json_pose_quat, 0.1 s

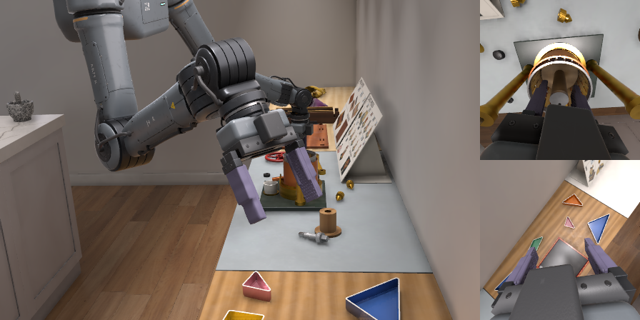R 407 -597 475, 39 -38 -84, -69 -72 0, 94. L 400 599 166, -1 -1 -100, -26 -97 1, 48. Base. Camera 446 -1285 758, -13 94 -30, 99 12 -5
{"right": {"position": [0.407, -0.597, 0.475], "rotation": [0.106, 0.889, -0.360, 0.262], "gripper": 0.094}, "left": {"position": [0.400, 0.599, 0.166], "rotation": [0.003, 0.991, -0.132, -0.003], "gripper": 0.048}, "base": [0.000, 0.000, 0.000]}

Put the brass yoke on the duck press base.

{"left": {"position": [0.400, 0.599, 0.182], "rotation": [0.003, 0.991, -0.132, -0.002]}}
